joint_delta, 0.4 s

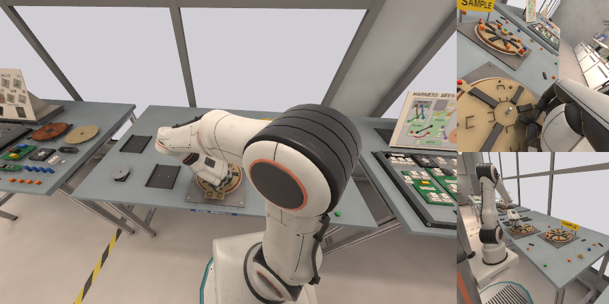R joints -39 7 118 -53 105 119, 387 145 39, 0 1 -100, -28 -96 -1, 1, tips 24 50 154, 26 80 157, 9 64 89, -14 61 79, -31 59 72. Torso joints 424. Base. Head -8 47. Camera 20 146 631, 68 -10 -73, -14 -99 0

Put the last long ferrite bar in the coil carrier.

R496507504501493509499t501512495i502489494m500499500r500500500l501500500 B500500500 E501500
